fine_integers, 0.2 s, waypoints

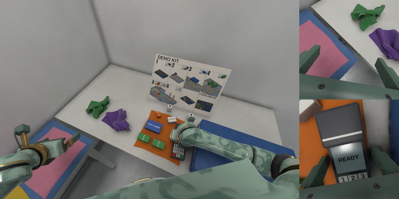R 299 -217 24, 22 -12 -97, -45 -89 1, 84. L 353 298 178, 67 1 -74, -1 -100 -2, 110. Base. Head -12 52. Camera 115 -15 649, 61 -12 -78, -20 -98 0
29864,-21710,2377,29722,-7080,3745,8373,35336,29811,17826,-29223,172,-11201,11000,0,0,0,-2011,9001

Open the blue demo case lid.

29783,-21686,3296,29723,-7079,3761,8373,35344,29817,17829,-29221,173,-11202,11000,4,3,4,-2007,9001
